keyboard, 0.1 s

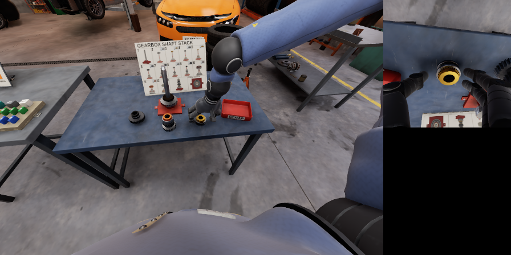R 53 486 467, -14 94 33, -98 -9 -17, 79, tips 0 -55 177, 15 47 178, -15 47 179. Base. Camera 525, 0 77 63, 100 0 0

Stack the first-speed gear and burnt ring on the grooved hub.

> r11 s1 x3 thumb 0 2 0
